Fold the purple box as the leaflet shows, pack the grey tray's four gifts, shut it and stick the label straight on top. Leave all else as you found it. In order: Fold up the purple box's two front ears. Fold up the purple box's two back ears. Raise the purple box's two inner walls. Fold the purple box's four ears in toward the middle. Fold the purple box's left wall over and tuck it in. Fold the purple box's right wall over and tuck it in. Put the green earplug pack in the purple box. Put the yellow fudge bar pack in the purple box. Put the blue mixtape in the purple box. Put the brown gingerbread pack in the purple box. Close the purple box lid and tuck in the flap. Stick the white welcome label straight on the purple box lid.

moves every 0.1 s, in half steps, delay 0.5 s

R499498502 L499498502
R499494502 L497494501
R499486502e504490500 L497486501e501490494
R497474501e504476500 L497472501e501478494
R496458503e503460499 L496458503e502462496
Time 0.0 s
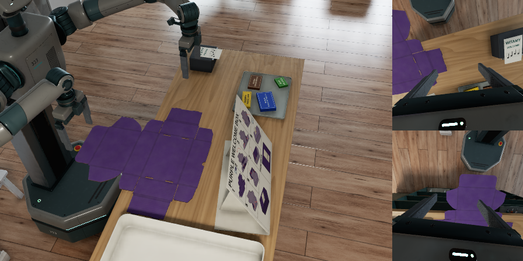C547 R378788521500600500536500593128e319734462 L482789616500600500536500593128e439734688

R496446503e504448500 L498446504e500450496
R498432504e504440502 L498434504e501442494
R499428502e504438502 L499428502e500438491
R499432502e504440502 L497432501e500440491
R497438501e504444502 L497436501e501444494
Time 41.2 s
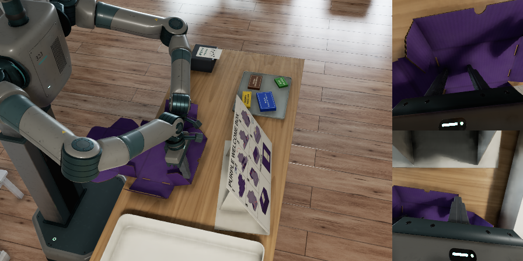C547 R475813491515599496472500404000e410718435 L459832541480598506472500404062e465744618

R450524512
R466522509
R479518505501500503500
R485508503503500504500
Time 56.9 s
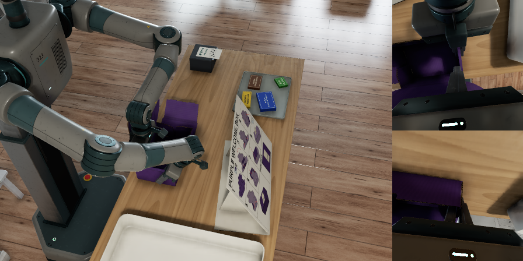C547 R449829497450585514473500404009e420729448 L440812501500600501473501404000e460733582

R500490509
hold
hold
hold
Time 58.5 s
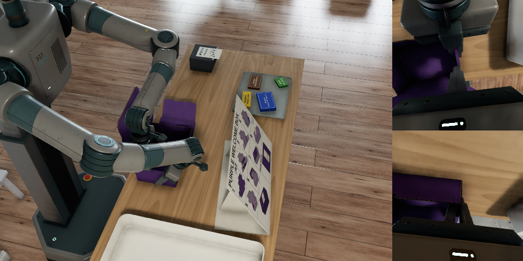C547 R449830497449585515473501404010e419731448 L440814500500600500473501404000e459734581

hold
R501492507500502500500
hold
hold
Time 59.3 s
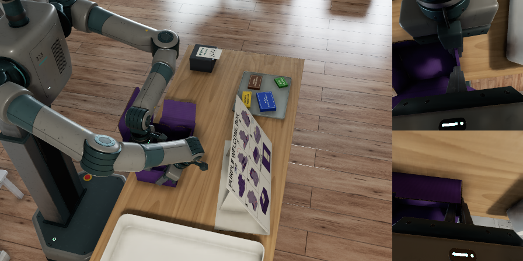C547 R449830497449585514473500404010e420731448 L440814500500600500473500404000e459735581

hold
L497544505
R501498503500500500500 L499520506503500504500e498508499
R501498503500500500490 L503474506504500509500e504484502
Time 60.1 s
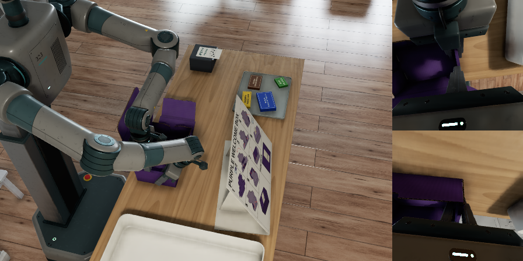C547 R449829497449585515472500404021e420730449 L440814499500600499473499404000e459735581

L542476641500500500500
L546490646501500498500
L546498646
L546500646500500496500
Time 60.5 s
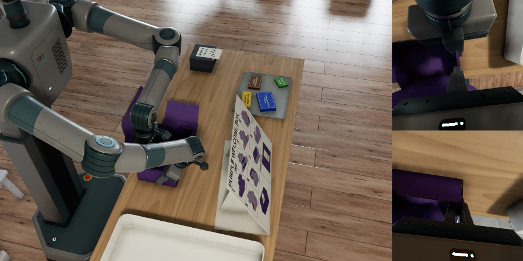C547 R449829497449585515472500404011e420730449 L443806504494600502473500404000e463728588

L545500645e502488644
L544498646
L545498645499500497500
L545498645
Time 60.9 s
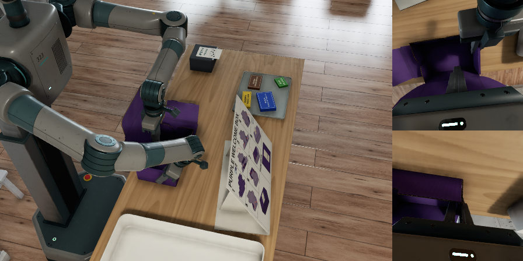C547 R449829498449585515472500404011e420729449 L450802526494600501472499404000e468726611

L545498645500500496500
L545498645
L545500645502500496500
L544506642502500496500e449492627
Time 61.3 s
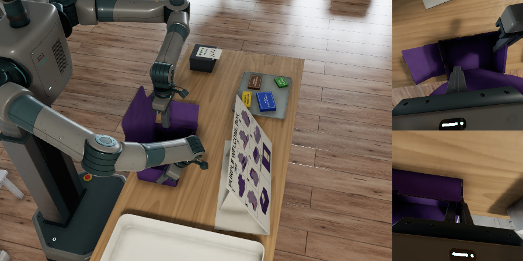C547 R449829498449585515472500404011e420730449 L458802549496600501472499404000e468725635

L540530628500500496500e450504605
L533566604
L521604570
L512630541
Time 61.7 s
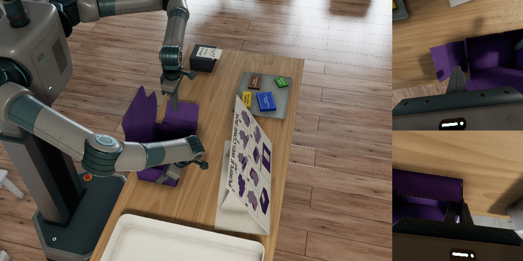C547 R449829498449585515472500404011e420730449 L466802572498600500472499404000e462724659

L501612507
L492562473
L484504450493500501500
L482460445478500504500
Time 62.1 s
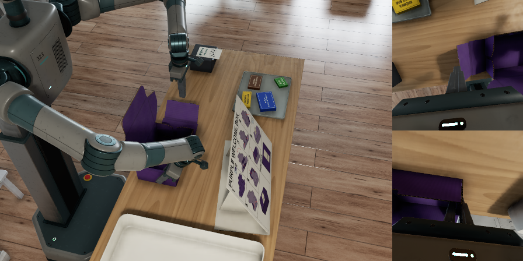C547 R449829498449585515472500404011e420729449 L473808592500600499472499404000e455726674

L482440445464500508500
L482432445455500512500
L484442453460500510500
L489462469
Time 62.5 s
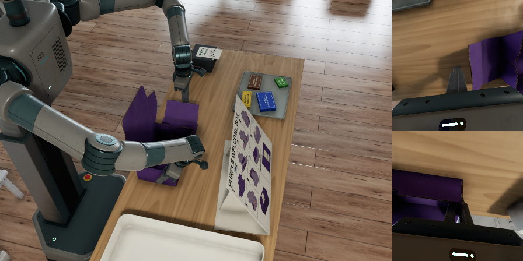C547 R449829498449585515472500404011e420729449 L473824593499600500472500404000e455734672

L493482483486500504500
hold
hold
hold
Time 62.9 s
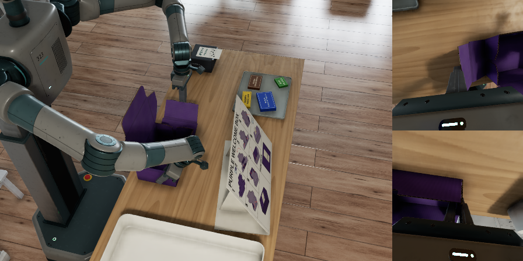C547 R449829498449585515472500404011e420729449 L471815584495598481473481406000e452733678

hold
hold
R497498496
R496498495 L496498498
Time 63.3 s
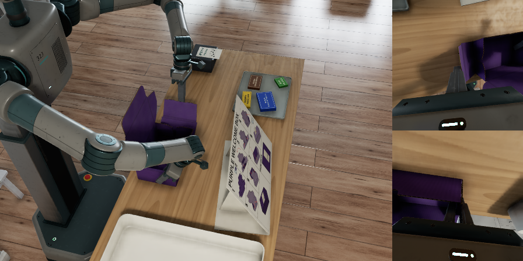C547 R449829498449585515472500404011e420729449 L470812581492596473473472408000e451733679

hold
hold
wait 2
L495502504492500511540
L493502505483502523540
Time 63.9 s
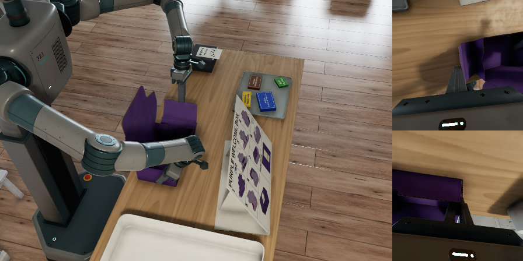C547 R449829497449585515472500404011e420729449 L470812581492596473473472408000e451733679

L488498484477506535540e499518497
L484490455473510538524
R498498499 L483486439475512534500
L484488437479512527500
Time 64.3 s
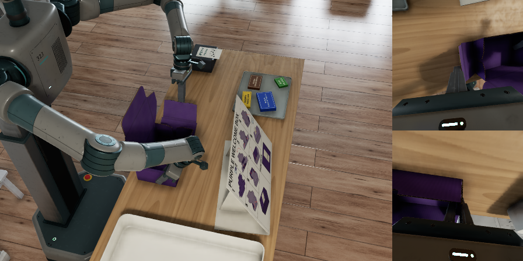C547 R449829497449585515472500404011e420729448 L470812581491596472474471408012e450733679

L485492444481510522500
L482496445481508519500
L480498432479510523500
L476504419477514526500e524550426
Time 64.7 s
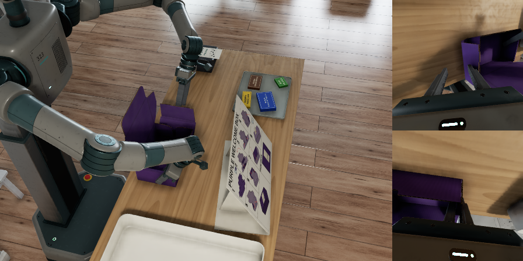C547 R449829497449585514472500404011e420730448 L468811576472588461477454414064e451736678

L476508414481520531500e533550402
L477514421490524531500
L481516438501522528500
L484520453509518521500
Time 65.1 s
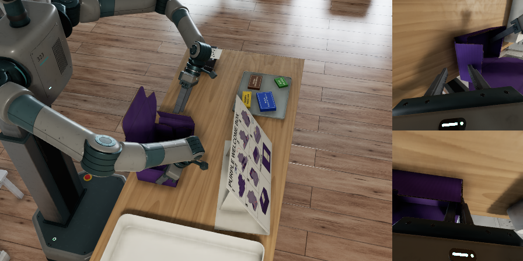C547 R449829497449585515472500404011e420730448 L466810567459578454479442421064e453742672

L488522468522512510500
L489522478535506498500
L492522485544502490500
L495522488548500487500e527460424
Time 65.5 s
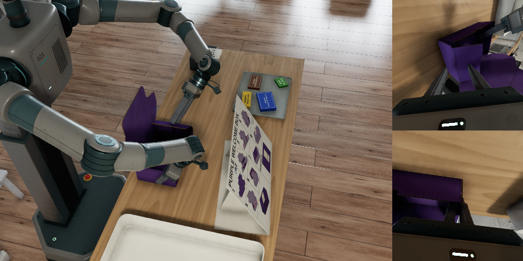C547 R449829497449585515472500404011e420730448 L462812555440566455481433428064e458749656

L497526494549500485500
L498528499549500485500
L500530504549500485500
L501528510549500485500
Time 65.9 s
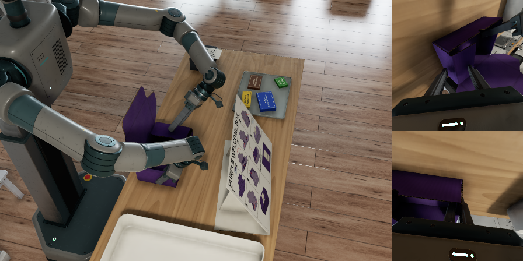C547 R449829497449585514473500404011e420730448 L461816550436570468479444420065e462749644

L505526516549500485500
L506526522543500487500e508482422
L517530523535500489500
L526534523524500493500
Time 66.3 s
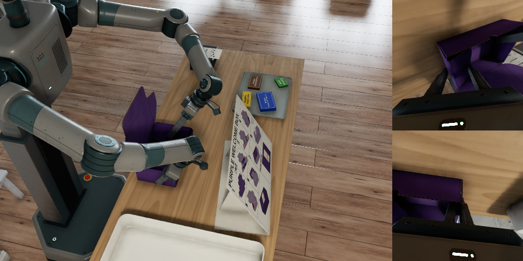C547 R449829497449585515472500404011e420729448 L460820549441580488476469408065e465743632

L522528519
hold
hold
hold
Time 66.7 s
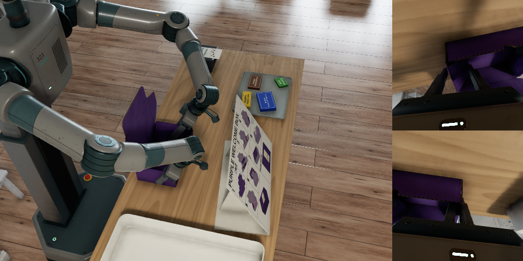C547 R449829497449585515472500404011e420729448 L462825552447584508475494404065e466740621

hold
R497498501500500500519 L499498502501500498460
L499498502501500498460
L499498502500500500460
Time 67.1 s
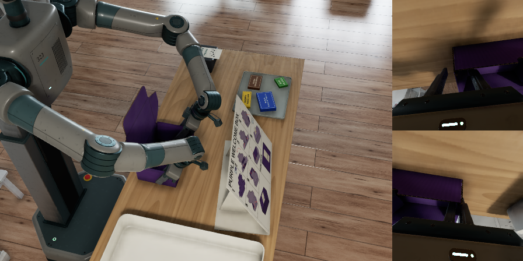C547 R449829497449585515472500404011e420729448 L465829554448585513474500403065e466741618

L500498504500500500466
hold
R497498501 L497498501
hold
hold
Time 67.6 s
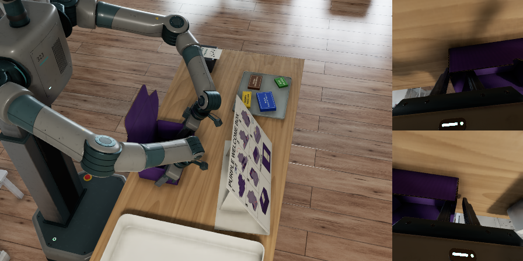C547 R449829497449585515472500404030e420729448 L465829554449585514474500403028e466741618

R500490500499500497500
R507456499497500489500
R519414499494498481500
R526380498494496474500
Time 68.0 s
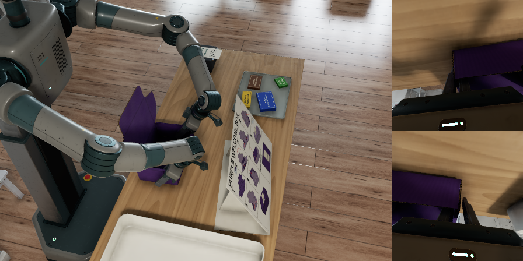C547 R449829497449585515472500404030e420729448 L465829554449585514475500403009e466741618

R529372497492496473500
R519404499494498481500
R509444500
R502478501499500497500
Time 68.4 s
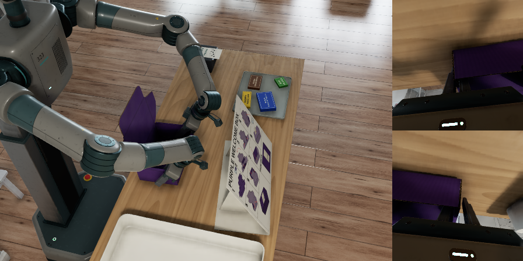C547 R450826497451586514472500404030e419725446 L465829554449585514474500403009e466741618

hold
hold
hold
hold
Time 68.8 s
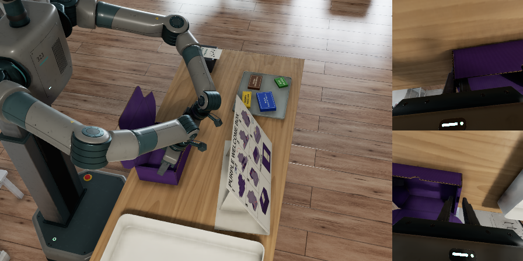C547 R454808496463593510474500403030e416711442 L465829554449585514474500403009e466741618

hold
R496498503
hold
hold
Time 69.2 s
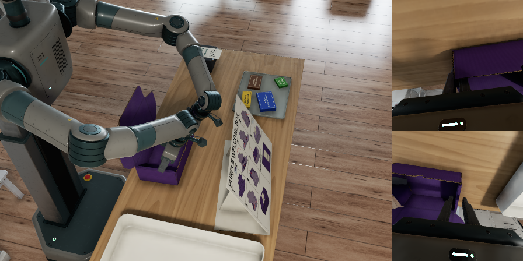C547 R454807496464593510474500403030e416711442 L465829554449585514474500403009e466741618

hold
R497498544499500490496 L497496501500500500506
R496498584496500482500
R494496617494500474496
R494496629492500473500e538470564 L498498504
R494494633493500471496e541466575 L498498504
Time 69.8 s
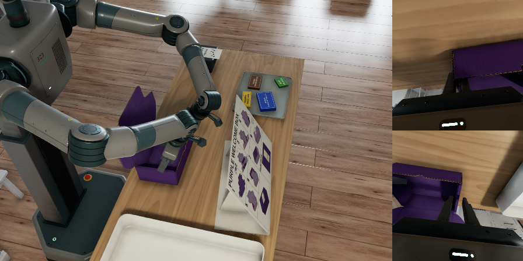C547 R454807497464593510474500403030e416711442 L465829554449585514475500403009e466741618

R494494633493500471500
R492494632493500471496
R493496630495500472500
R496500630495500475496
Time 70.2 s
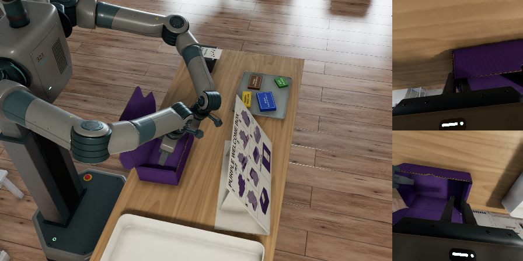C547 R454807509473596507474500403022e420707448 L465829554449585514475501403009e466741618

R503506629496500478500
R509522618499500486497
R513542602
R511552567500500496497
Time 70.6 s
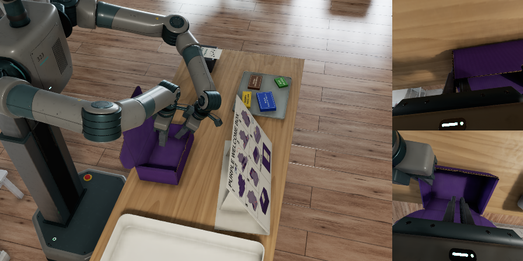C547 R454806530488599502474499403014e427702462 L465829554449585514475500403009e466741618

R506552535e514538546
R501544512501500498500
R497544505
R493542505 L497490494501500498506
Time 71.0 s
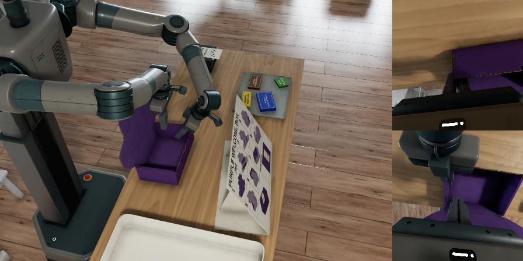C547 R455808550499600500474500403004e433703480 L465829554449585514474500403009e466741618

hold
hold
hold
hold
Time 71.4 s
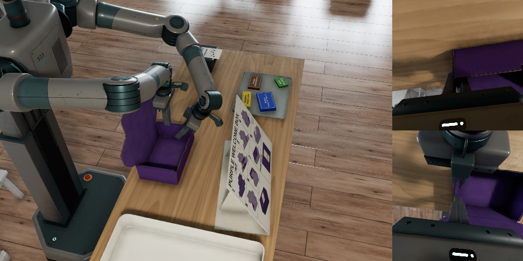C547 R457813556501600499473499404000e435706485 L465830555448584514474500403010e466742618

hold
hold
R494488494 L497488494500500496490
R495446479501494503500 L497490494
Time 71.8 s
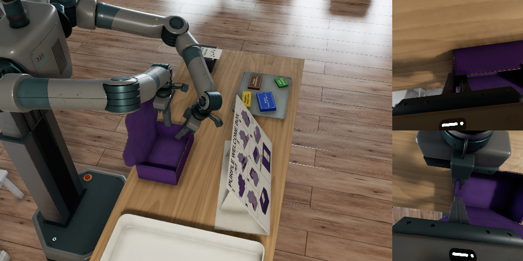C547 R457814556501600500473500404000e435706485 L465830555447584513474499403010e466742618

R497418446502486505500
R498404410504478509500
R497422380505470512500
R494442363507464513500 L497498501
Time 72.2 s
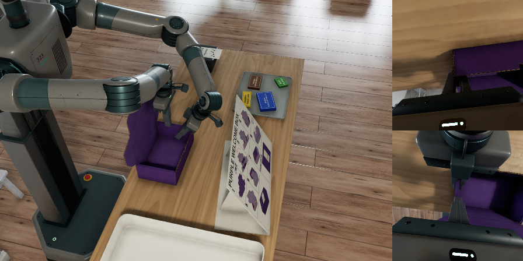C547 R457814556501600500473500404000e435706485 L465830555448584513474500403010e466742618

R494460356507458513500e449494379 L502498526
R494470356507454513500 L509498555
R491480361506452510500 L520498586499504502500
R488488366508450507500 L532500606499508502500e500492559
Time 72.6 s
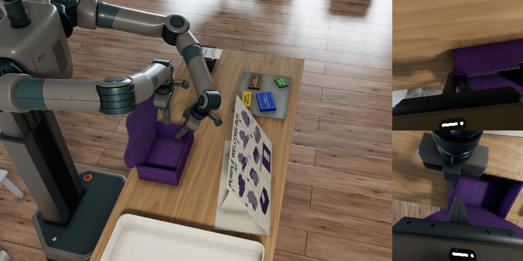C547 R457802545497600501483501401000e430699472 L465829555449585513475500403009e466741618

R489492369507450504500 L550498618500516500500e500488555
R490494367507450504500 L565498619500520500500e500486543
R490494367507450504500 L573498617502524501500e498490529
R490494367507448504500 L579496611502526501500
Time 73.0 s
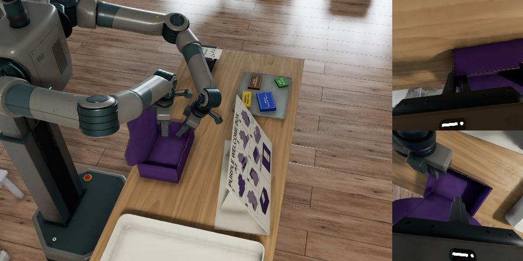C547 R456796522490599504507504400000e421698452 L467829561449585514474500403009e466740624

R489494369507448504500 L575496602501526498500
R486494370507448504500 L565498590501524498500
R486494370507448504500 L544498562
R486494370507448504500e450512455
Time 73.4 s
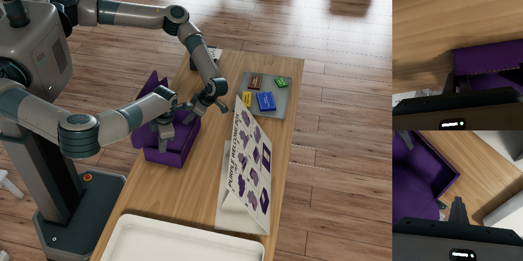C547 R455795500487599505534509406000e410700437 L476829580450585518465499406009e466738633

R489494369507448504500
R491494374507452504500
R492496409505464503500
hold
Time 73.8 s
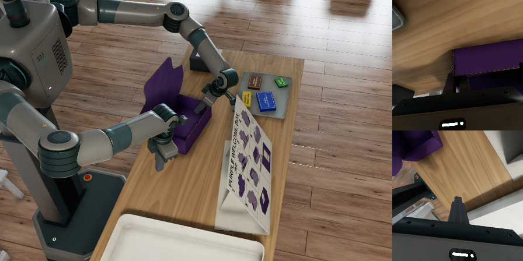C547 R453794479483598505559514421000e400703425 L488829594453585525453500412009e466737636

R496498482
hold
hold
hold
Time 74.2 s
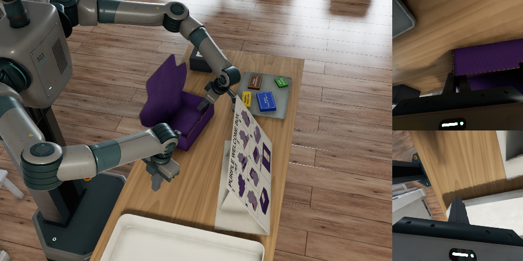C547 R452794459480598505578519440000e391704419 L489829596454585526452501412009e466737636

hold
L497498501499500502531
hold
R498498504
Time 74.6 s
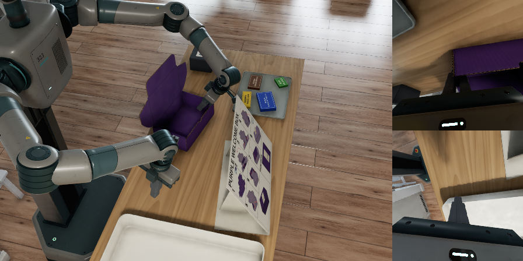C547 R451794457479598504580519443000e391705418 L489829596454585526452500412009e466737636

hold
hold
hold
L505474498499500497500
L518434492498500495500e506458497
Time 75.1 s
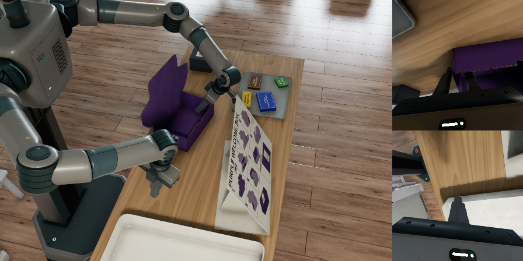C547 R451794457479598504580519443000e391705418 L489829596453585525452500412040e466738636

L531396485498500492500e508436498
L537374481496498491500e513428493
L536378479496490491500e506432497
L535398478497476489500
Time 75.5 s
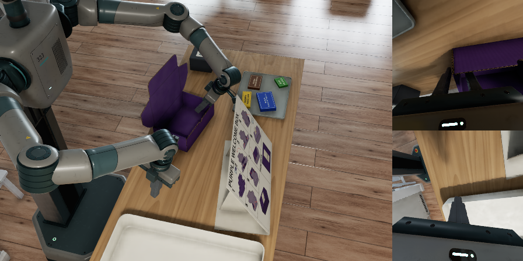C547 R451794457479598504580519443000e391705418 L489829596453585525452500412040e466737636

L530424478499464486500
L525450479500458487500
L519466481500454487500
L518474483500454487500
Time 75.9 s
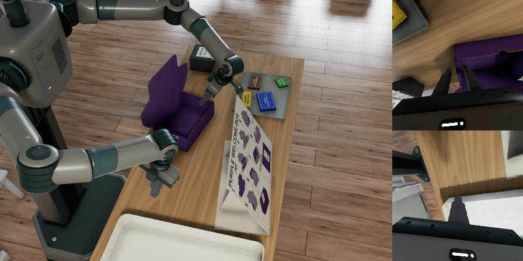C547 R451794457479598504580519443000e391705418 L494811593457587523453500412040e467726637

L517480484500452487500
Re506502506 L517482484500452487500e499486511
L517482484502452488500
L516484483502452488500
